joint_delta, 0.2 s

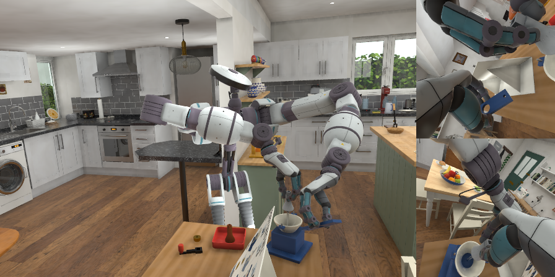R joints 133 32 -113 111 -113 53 -113, 721 26 227, 2 1 -100, 92 39 2, 10, tips 21 42 153, 34 74 155, 8 73 154. L joints 134 31 -133 87 48 5 23, 913 44 208, 62 -13 -77, -16 95 -28, 31, tips 22 -33 153, 34 -84 154, 9 -84 155. Torso joints 481. Base. Camera 1728 -460 691, -96 18 -20, 19 98 -5

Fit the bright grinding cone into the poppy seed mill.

R490510502516459501548490t503516495i498490497m500495498 L500501501501500499500485t501484496i499508498m500507497 B500500500
